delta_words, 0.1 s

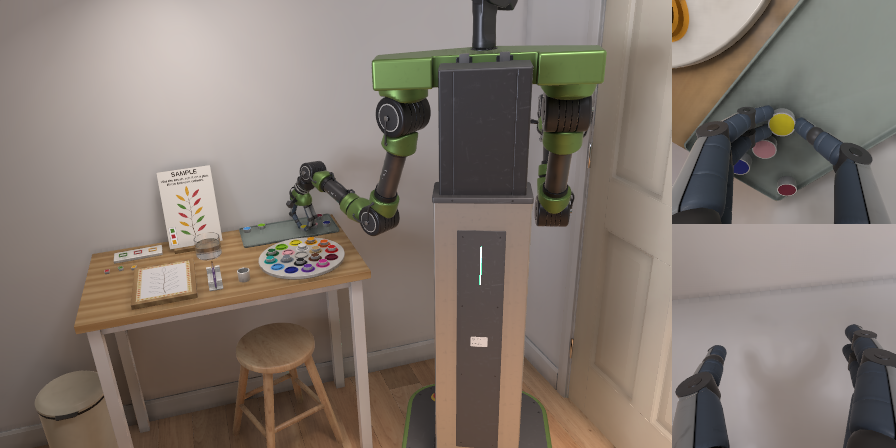R 703 590 2180, 20 13 97, 3 -99 12, 126, tips 0 -75 146, 12 74 147, -12 74 147. L -190 924 2130, 0 100 0, -81 0 58, 22, tips 0 19 144, 12 -19 146, -12 -20 146. Base. Camera 1746, -3 40 92, 100 7 0

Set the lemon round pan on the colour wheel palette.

R right 0t500500500i500500500m500500500 L up 17 near 2 ccw 1 close 15t500490496i500507498m500510497 B500500500
